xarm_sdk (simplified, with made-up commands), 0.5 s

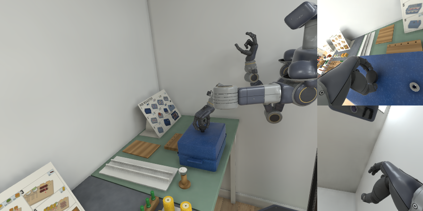R 337 -154 631, 66 13 74, -70 -26 67, 67, tips 15 6 124, 23 88 126, 6 88 125, -10 40 66, -22 39 60. L 510 151 183, 0 0 -100, -78 -63 0, 41, tips 15 -18 125, 24 -75 125, 6 -75 125, -10 -40 66, -21 -39 60. Base. Camera 186 1110 694, 50 -80 -33, -86 -49 -13
right.set_servo_cartesian([336.7, -154.3, 630.8, 42.1, -4.6, 106.6])
right.set_gripper_position(596)
right.move_thumb(14.7, 5.6, 124.1)
right.move_index(23.4, 87.7, 125.8)
right.move_middle(6.4, 88.1, 125.2)
right.move_ring(-10.0, 40.0, 66.0)
right.move_little(-21.6, 39.1, 59.7)
left.set_servo_cartesian([510.2, 150.8, 183.5, -179.9, 0.0, -51.1])
left.set_gripper_position(365)
left.move_thumb(15.2, -18.5, 124.7)
left.move_index(23.8, -74.7, 125.3)
left.move_middle(6.3, -74.7, 125.2)
left.move_ring(-9.9, -39.9, 66.2)
left.move_little(-20.9, -39.3, 59.8)
base.move(0.0, 0.0, 0.0)

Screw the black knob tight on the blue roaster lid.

right.set_servo_cartesian([336.5, -154.1, 630.9, 42.1, -4.6, 106.6])
right.set_gripper_position(594)
right.move_thumb(14.7, 5.5, 124.0)
right.move_index(23.5, 87.0, 125.7)
right.move_ring(-10.0, 40.5, 66.0)
right.move_little(-21.2, 39.1, 60.0)
left.set_servo_cartesian([509.7, 151.1, 182.9, -180.0, 0.2, -87.0])
left.set_gripper_position(193)
left.move_thumb(16.5, -40.1, 119.8)
left.move_index(23.0, -63.8, 123.6)
left.move_middle(6.2, -64.1, 122.6)
left.move_ring(-9.9, -39.9, 63.2)
left.move_little(-20.9, -39.3, 56.8)
base.move(0.1, -0.1, 0.0)
